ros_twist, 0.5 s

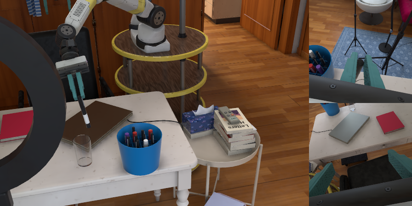R 566 10 1122, -3 79 -62, 100 1 -3, 110. L 502 870 1036, -9 81 -57, 99 0 -15, 15. Camera 471 2060 1651, -18 -85 -49, -98 22 -3

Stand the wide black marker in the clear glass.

right_twist: {linear: {x: 0.001, y: -0.001, z: -0.002}, angular: {x: 0.00, y: 0.00, z: 0.00}}
right_gripper: {position: 0.110}
left_twist: {linear: {x: 0.077, y: 0.005, z: -0.150}, angular: {x: 0.00, y: 0.04, z: -0.01}}
left_gripper: {position: 0.000}
